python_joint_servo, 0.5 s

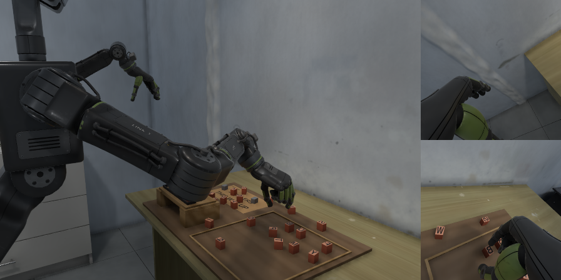R joints 53 39 -62 88 22 -86 100, 595 -284 84, 18 8 -98, 59 -81 4, 21, tips 15 21 124, 15 72 125, 6 43 74, -10 40 66, -21 39 59. L joints 84 79 -56 106 78 -85 29, 462 419 354, -1 0 -100, -100 -9 1, 96, tips 15 12 123, 21 -106 124, 4 -106 125, -13 -107 122, -28 -104 102. Torso joints 406. Base. Camera -33 -952 462, 50 84 -20, 86 -52 -1
right.servo_j([0.932, 0.676, -1.076, 1.530, 0.380, -1.502, 1.738])
right.gripper.move(0.021)
right.move_thumb(0.015, 0.021, 0.124)
right.move_index(0.015, 0.072, 0.125)
right.move_middle(0.006, 0.043, 0.074)
right.move_ring(-0.010, 0.040, 0.066)
right.move_little(-0.021, 0.039, 0.059)
left.servo_j([1.463, 1.384, -0.983, 1.849, 1.354, -1.487, 0.513])
left.gripper.move(0.096)
left.move_thumb(0.015, 0.012, 0.123)
left.move_index(0.021, -0.106, 0.124)
left.move_middle(0.004, -0.106, 0.125)
left.move_ring(-0.013, -0.107, 0.122)
left.move_little(-0.028, -0.104, 0.102)
torso.move(0.406)
base.move(0.000, 0.000, 0.000)

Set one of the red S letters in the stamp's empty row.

right.servo_j([1.028, 0.445, -0.988, 0.885, 0.251, -1.306, 1.919])
right.gripper.move(0.022)
right.move_ring(-0.010, 0.040, 0.065)
right.move_little(-0.022, 0.039, 0.058)
left.servo_j([1.463, 1.386, -0.983, 1.851, 1.355, -1.487, 0.513])
